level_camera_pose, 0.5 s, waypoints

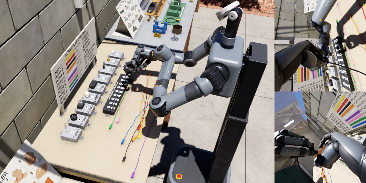R 10 1142 1470, 32 -5 -94, -92 -23 -31, 13, tips 18 25 107, 26 65 109, 6 44 75, -13 40 66. L 38 1113 1476, -61 76 -22, 32 -1 -95, 3, tips 17 -36 123, 24 -57 124, 6 -54 123, -13 -42 57. Base. Camera 1361, 2 66 75, 100 -3 0
R503786617532495406408477469013t500500500i500500500m500500500r500500500 L509778619439576478532499405003t500500500i500500500m500500500r500500500 B500500500

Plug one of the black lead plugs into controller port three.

R499787625532495405407478470010t499502500i500501500r500500499 L510778619439577478532498405000t501491497i499508497m500504498
